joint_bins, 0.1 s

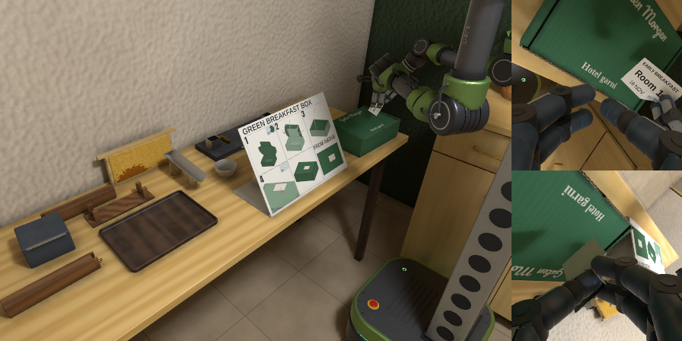R joints 19 -10 102 25 -66 -147, 445 -199 188, 8 72 -69, -74 51 45, 0, tips 0 -5 144, 12 4 145, -12 4 146. L joints -32 -12 108 41 -42 134, 413 -74 223, 19 -36 -91, 45 -80 40, 4, tips 0 11 145, 12 -10 146, -12 -10 147. Torso joints 838. Base. Camera -197 1154 794, 59 -58 -56, -70 -72 0

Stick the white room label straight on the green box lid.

124 139 113 130 126 122 0 128 128 128 128 128 128 128 128 128 131 135 116 137 123 114 8 128 128 128 128 128 128 128 128 128 128 128 128 128
